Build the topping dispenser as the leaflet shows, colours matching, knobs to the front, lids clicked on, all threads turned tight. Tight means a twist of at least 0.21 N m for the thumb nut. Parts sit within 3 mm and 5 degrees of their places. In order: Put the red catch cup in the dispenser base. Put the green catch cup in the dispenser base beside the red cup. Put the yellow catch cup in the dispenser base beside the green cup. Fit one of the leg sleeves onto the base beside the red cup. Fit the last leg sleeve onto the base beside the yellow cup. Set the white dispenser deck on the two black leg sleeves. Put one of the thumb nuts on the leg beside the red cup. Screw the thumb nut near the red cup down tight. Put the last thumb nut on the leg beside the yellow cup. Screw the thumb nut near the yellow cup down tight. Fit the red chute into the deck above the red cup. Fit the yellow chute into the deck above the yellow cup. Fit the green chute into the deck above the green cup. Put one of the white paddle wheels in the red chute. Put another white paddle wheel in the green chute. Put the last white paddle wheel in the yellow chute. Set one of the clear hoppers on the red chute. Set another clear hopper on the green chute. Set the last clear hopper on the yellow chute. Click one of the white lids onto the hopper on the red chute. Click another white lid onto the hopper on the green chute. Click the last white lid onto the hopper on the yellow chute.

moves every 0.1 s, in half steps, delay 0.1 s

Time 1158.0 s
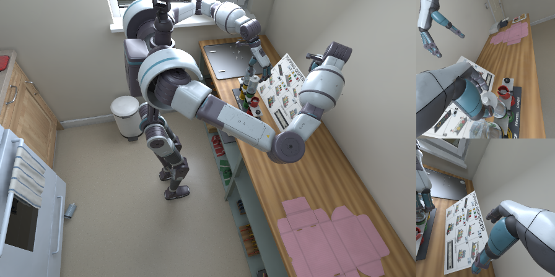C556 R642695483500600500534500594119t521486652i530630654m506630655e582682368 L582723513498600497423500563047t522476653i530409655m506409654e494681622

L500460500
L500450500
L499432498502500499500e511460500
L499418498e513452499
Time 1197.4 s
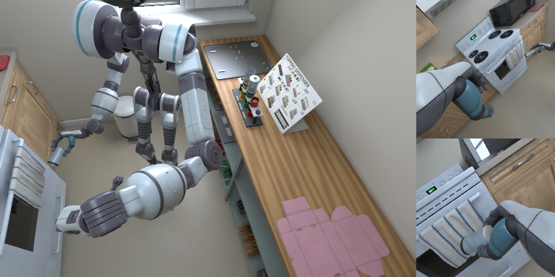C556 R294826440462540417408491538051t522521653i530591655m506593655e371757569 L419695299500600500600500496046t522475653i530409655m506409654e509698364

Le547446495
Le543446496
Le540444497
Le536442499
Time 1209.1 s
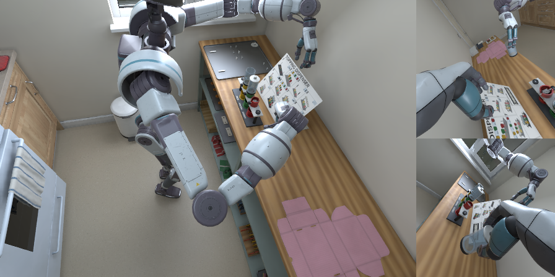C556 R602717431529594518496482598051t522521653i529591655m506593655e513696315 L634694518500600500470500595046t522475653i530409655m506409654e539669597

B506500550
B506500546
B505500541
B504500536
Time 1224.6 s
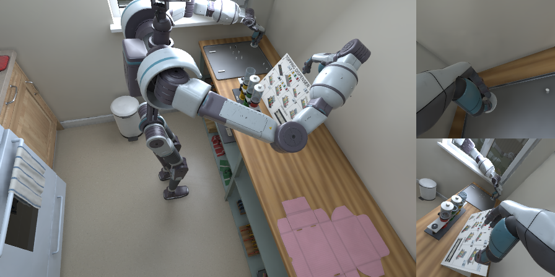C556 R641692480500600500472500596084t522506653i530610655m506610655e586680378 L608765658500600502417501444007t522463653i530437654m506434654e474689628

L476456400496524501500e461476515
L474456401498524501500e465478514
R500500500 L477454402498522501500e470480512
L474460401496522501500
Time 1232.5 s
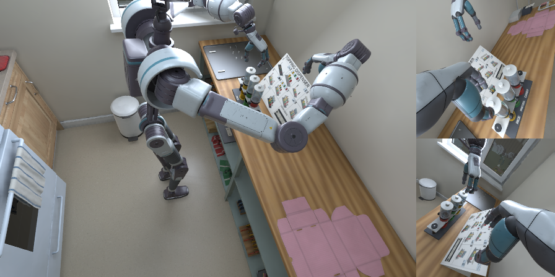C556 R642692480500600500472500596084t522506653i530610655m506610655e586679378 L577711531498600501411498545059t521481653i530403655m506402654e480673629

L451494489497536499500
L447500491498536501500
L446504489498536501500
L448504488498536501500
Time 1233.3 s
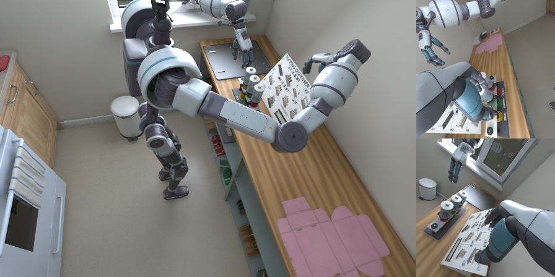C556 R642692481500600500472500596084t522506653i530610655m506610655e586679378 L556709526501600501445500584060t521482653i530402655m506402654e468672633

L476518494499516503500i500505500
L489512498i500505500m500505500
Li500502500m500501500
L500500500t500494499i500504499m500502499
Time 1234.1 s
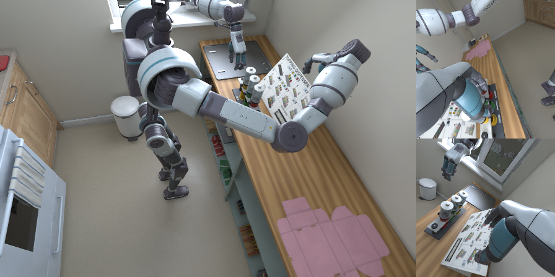C556 R641692481500600500472500596084t522506653i530610655m506610655e586679378 L550712525500600500457500590045t521474653i530409654m506408655e467674633

L500446500e507476502
L500452500e509482501
L500468500
hold
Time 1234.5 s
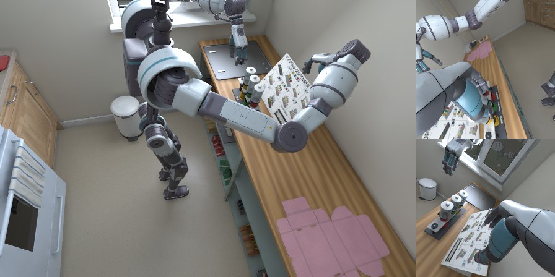C556 R641693481500600500472500596084t522506653i530610655m506610655e586680378 L550702525500600500457500590046t521475653i530409655m506409655e468669633

hold
hold
Li500499500
Lt500504501i499494501m500505497
Lt500515502i497482502m501521484
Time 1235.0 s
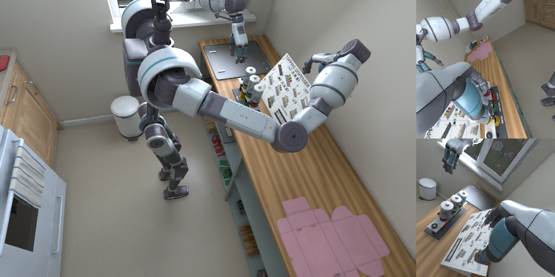C556 R641692481500600500472500596084t522506653i530610655m506610655e586680378 L550701525500600500457500590046t521475653i530409655m506409655e468669633

Lt500528501i494474501m502535461
Lt500531498i493470497m502529450
Lt501522497i495480496m502514458
Lt501513497i498489497m501504482
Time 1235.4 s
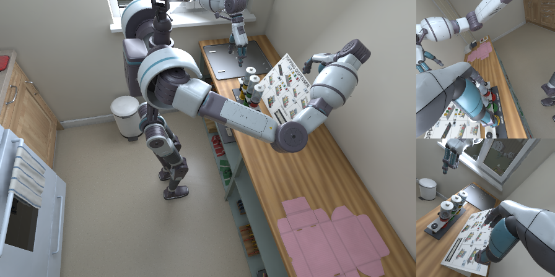C556 R641693481500600500472500596084t522506653i530610655m506610655e586680378 L550701525500600500457500590073t521505654i523377655m508445608e468669633

Lt500506499m500501493
Lm500500496
hold
L502500499t500493502i500502501
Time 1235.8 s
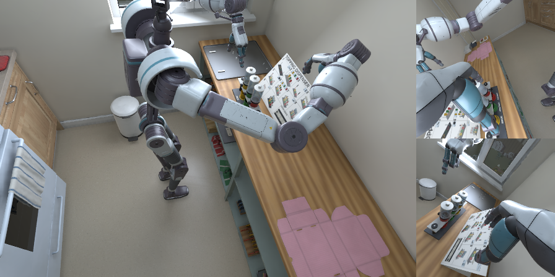C556 R641692481500600500472500596084t522506653i530610655m506610655e586680378 L550701525500600500457500590085t521514652i522370653m508446594e468669633

L506504489502502495500t500490501i499505501
L512514476506504487500t500487501i499508502
L519538460509506479500t500489500i500509501
L525562448511508474500t500489500i500510501
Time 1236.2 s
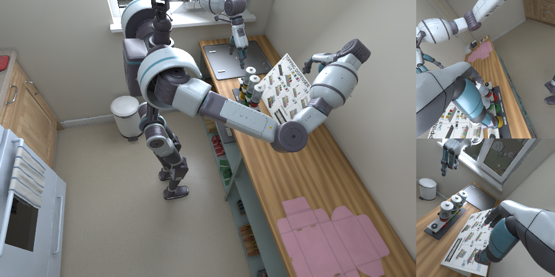C556 R641692481500600500472500596084t522506653i530610655m506610655e586679378 L552703522506600503458500591070t521502653i521377654m508446593e471669633

L527576442512510470500t500489500i500510500
L527580442513510467500t500489500i500510500
L527580442513510467500t500489500i500510500e542550475
L527580442511510468500t500490500i500511500e540558471
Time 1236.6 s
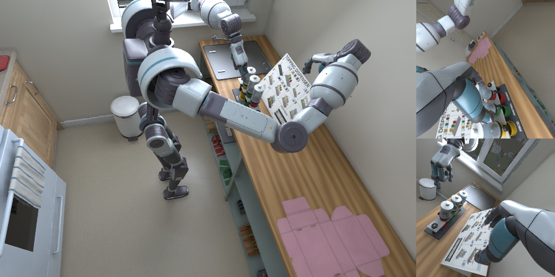C556 R642693481500600500472500596084t522506653i530610655m506610655e586680378 L558719510527596511465499594050t521488653i521391655m508446593e480678628

L527580442510512466500t500491500i500511500e535570467
L525584443510512466500t500492500i500511500e527582466
L526582445509510467500t500492500i500510500e520586462
L524580450509510467500t500491500i501510500e509586462
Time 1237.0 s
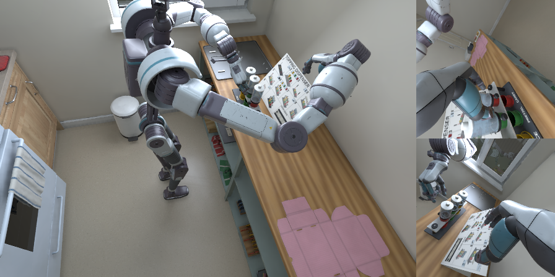C556 R641693481500600500472500596084t522506653i530610655m506610655e586680378 L565736498549586515472499596032t521477653i521404655m508446593e488692621

L516568464506508476500t500497500i501506500
L507548480503504486500t500497500i501506500
L504526494501502491500t500500499i500502500
Lt500495499i500506499m500500498
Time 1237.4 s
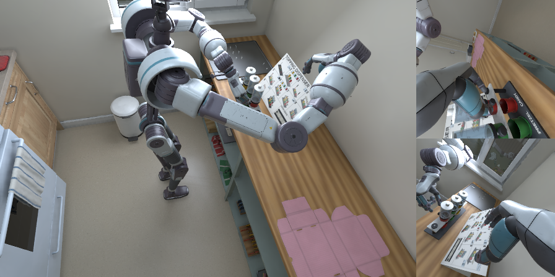C556 R642692481500600500472500596084t522506653i530610655m506610655e586679378 L569748492562577515476500597022t521472653i523413655m508446593e489706615

Lt500498500i500502500m500499500
Lt500498500i500504499m500499500
Lt501495499i501507499m500500498
Lt500500501i500499500m500500501
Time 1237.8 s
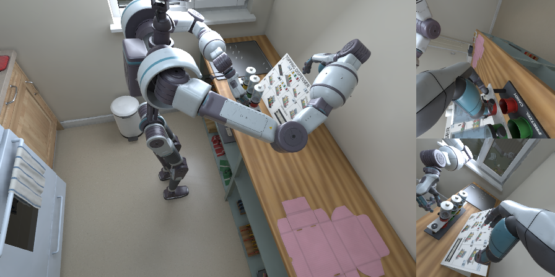C556 R641693481500600500472500596084t522506653i530610655m506610655e586679378 L569748492563576515476500597018t521469653i523416654m508445592e488707615

Lt500501501
Lm500500502
Lt500501500
hold
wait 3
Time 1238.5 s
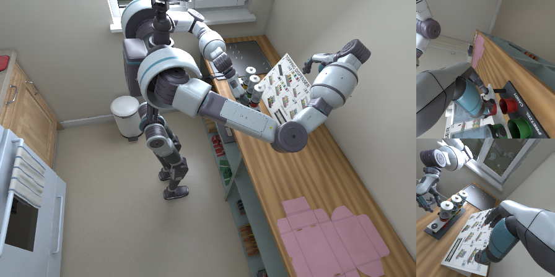C556 R641693481500600500472500596084t522506653i530610655m506610655e586679378 L569748492563576515476500597019t521469653i523415655m509445593e488707615

L507508502
L517516504
L524524506
L526526505500498500500
L524524506
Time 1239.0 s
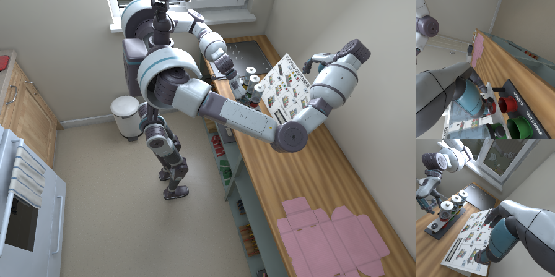C556 R641692481500600500472500596084t522506653i530610655m506610655e586679378 L572751493563576515476500597019t521469653i523415655m509445593e489708615

L521520505
L511512502
hold
hold
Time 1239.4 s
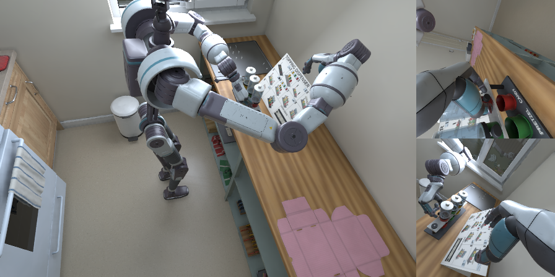C556 R642692481500600500472500596084t522506653i530610655m506610655e586679378 L576755493562577516476500597019t521469653i523415655m509445593e489710613

Lt500497500i500501500
L501500502t500494500i500504500
Lt500494500
Lt500495500i500504500
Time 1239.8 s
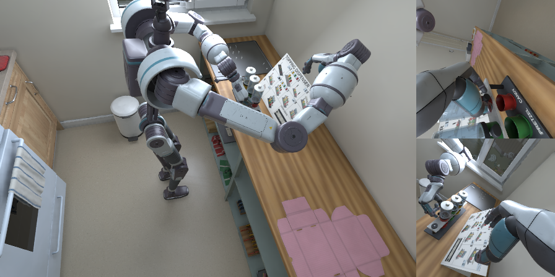C556 R641693481500600500472500596084t522506653i530610655m506610655e586679378 L576755494562576516476500597014t521465653i523417655m509445593e489710613

Lt500495500i501504500
Lt500495500i501504500
Lt500495500i501504500
Lt500500499i500504500
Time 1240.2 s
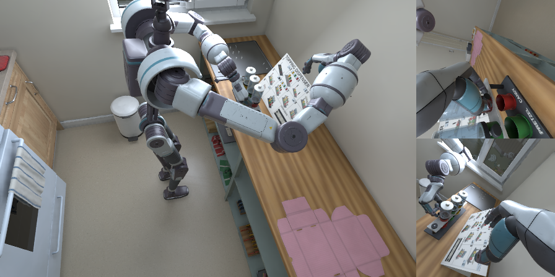C556 R641693481500600500472500596084t522506653i530610655m506610655e586679378 L576755494563576516476500597006t522460654i524421655m509445593e489710613

Lt500497499i500502499m500500499
Lt500493498i500505498m500500497
Lt501489497i501507497m500501496
Li501508498m500500496
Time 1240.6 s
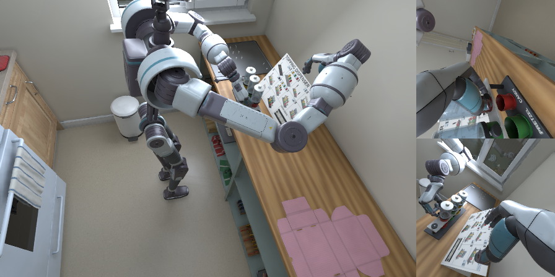C556 R641693481500600500472500596084t522506653i530610655m506610655e586679378 L576755494563576516476500597005t521459653i523422654m509445591e489710613

Lm500500496
L497500499t501492498m500500496
L495500498m500500496
Lm500500496
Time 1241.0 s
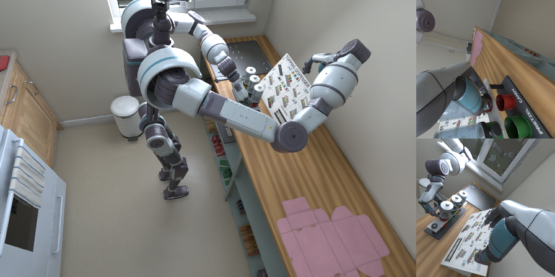C556 R641692481500600500472500596084t522506653i530610655m506610655e586679378 L576755493563576516476500597004t521458653i523422654m509446586e489710614

Lt501494498i501506498m500500498
Lt500498500i500502500m500500501
Lt500501500i500499500m500500503
Lm500500502
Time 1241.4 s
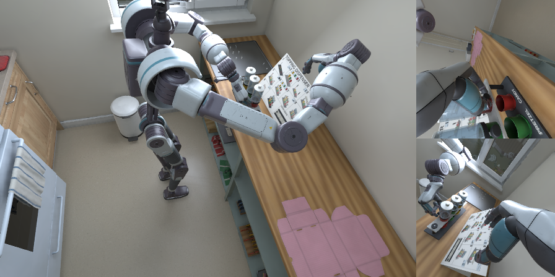C556 R641693481500600500472500596084t522506653i530610655m506610655e586679378 L576755493563576516476500597005t521459653i523422655m509446584e489710613

Li500499500
Lt500501500i500499500
Lt500503500i499497500
Lt500508500i499494500m500500502
Li499495500m500500503
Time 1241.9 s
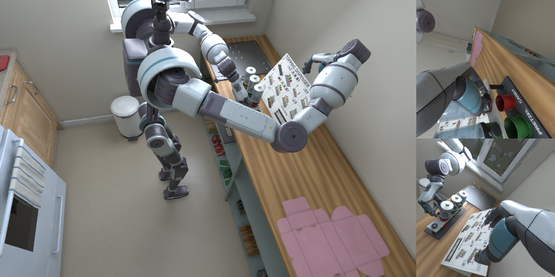C556 R641693481500600500472500596084t522506653i530610655m506610655e586679378 L576755493563576516476500597008t521461653i523420655m509446586e489710613

Li500498500
L499498498m500500503
L493490498m500500503
L486482497
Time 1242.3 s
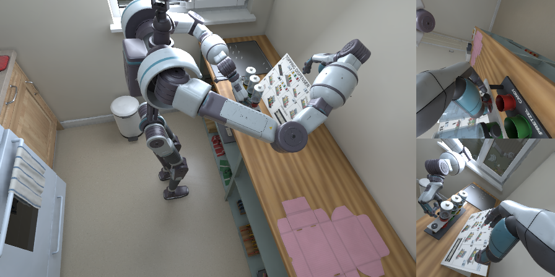C556 R641693481500600500472500596084t522506653i530610655m506610655e586679378 L576755493563576516476500597017t521468653i523415655m509446589e489710613

L476472494m500500503
L473466491
L476468494
L481476495
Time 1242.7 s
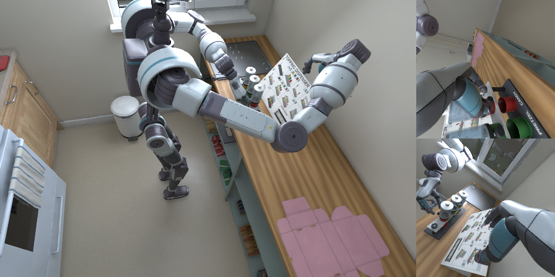C556 R641692481500600500472500596084t522506653i530610655m506610655e586679378 L571750492563576516476500597017t521468653i523415655m509446592e488709614

L490488497
L497496499
hold
hold
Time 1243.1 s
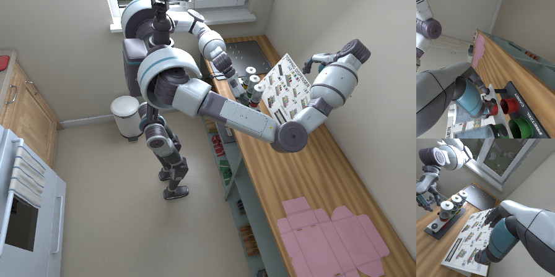C556 R641693481500600500472500596084t522506653i530610655m506610655e586679378 L569747492563576516476500597017t521468653i523415655m509446593e489708615

L497490499498500507500
L493476498496500517500t500502500i499498500e524462506
L486462497493500526500t500506500i499495500
L479456495492500535500t500509500i499492500
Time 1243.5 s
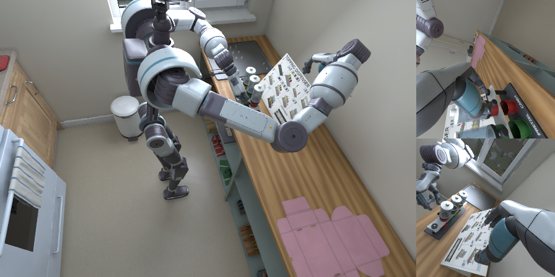C556 R641692481500600500472500596084t522506653i530610655m506610655e586679378 L567744491557581514476500597018t521469653i522415655m509446593e491704615

L474452493491500538500t500511500i499490500
L471452492490500540500t500509500i499491500
L469456493490500540500
L467456493490500540500
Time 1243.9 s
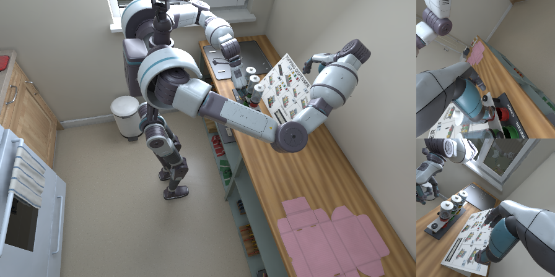C556 R641693481500600500472500596084t522506653i530610655m506610655e586679378 L560735490532594508476500597036t521481653i521403655m509446593e497693616

L467458493490500540500
L469462493489500539500
L472474494492500529500
L477488496495500519500
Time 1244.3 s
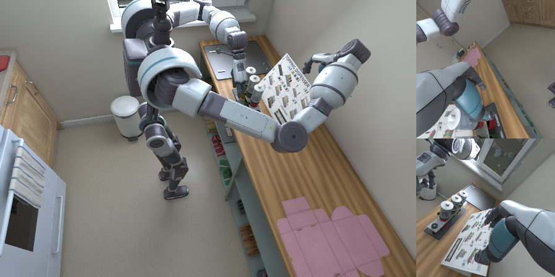C556 R641693481500600500472500596084t522506653i530610655m506610655e586680378 L552726488506600501476500597038t521482653i521402655m509446593e500686616

L486498497
L495500498500498504500
hold
L500500500500500500500
